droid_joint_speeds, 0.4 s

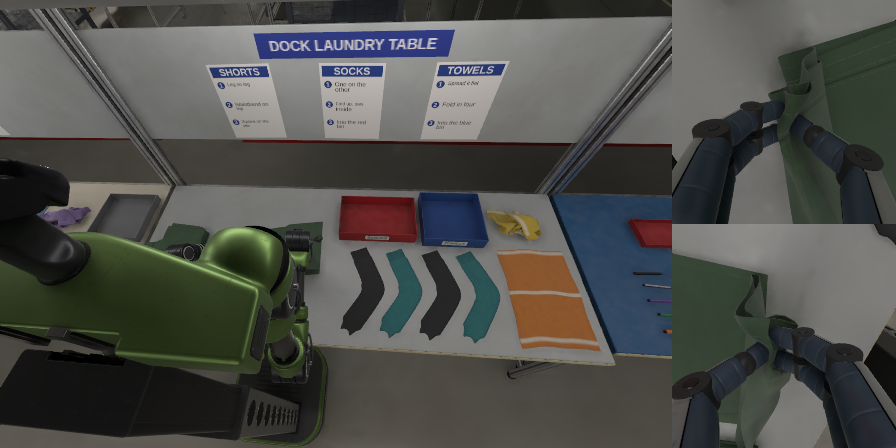R joints -3 -17 131 11 -77 164, 393 -188 222, -4 -2 -100, -94 -34 4, 0, tips 0 -17 143, 12 -3 143, -12 -3 145. L joints 2 -21 115 14 -60 155, 381 209 110, -5 2 -100, 94 -34 -6, 1, tips 0 11 145, 12 -7 147, -12 -7 147. Torso joints 774. Base. Camera -121 -406 1248, 55 9 -83, 8 -100 -5

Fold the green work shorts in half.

[0.00, -0.14, -0.02, -0.01, 0.13, 0.00, 1.00, 0.000, 0.000, 0.000, 0.000, 0.000, 0.000, 0.000, 0.000, 0.000, 0.01, 0.00, -0.05, 0.01, 0.03, -0.03, 1.00, 0.000, 0.000, 0.000, 0.000, 0.000, 0.000, 0.000, 0.000, 0.000, 0.000, 0.000, 0.000, 0.000]
